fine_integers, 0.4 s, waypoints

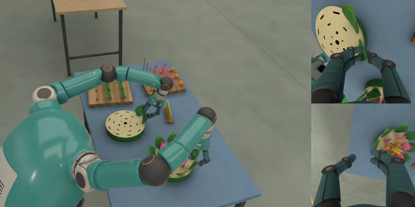R 458 -401 1028, 0 -1 -100, 0 100 -1, 34, tips 0 -26 146, 12 25 147, -12 25 147. L 568 62 851, -28 18 -94, 80 -49 -34, 1, tips 0 9 146, 12 -9 146, -12 -9 146. Base. Camera -245 -919 2024, 50 57 -65, 79 -61 8
45767,-40118,102771,-18,-31409,112,3377,0,-2600,14572,1151,2486,14668,-1152,2487,14668,56816,6215,85099,-24668,-13859,2322,81,0,910,14576,1152,-879,14633,-1151,-883,14634,0,0,0

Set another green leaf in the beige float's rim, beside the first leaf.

45818,-40135,102733,-13,-31425,9,3346,0,-2595,14578,1152,2510,14577,-1151,2510,14577,56881,6196,84881,-24691,-13866,2297,889,0,1391,14619,1152,-1350,14673,-1151,-1355,14675,-1,49,-2
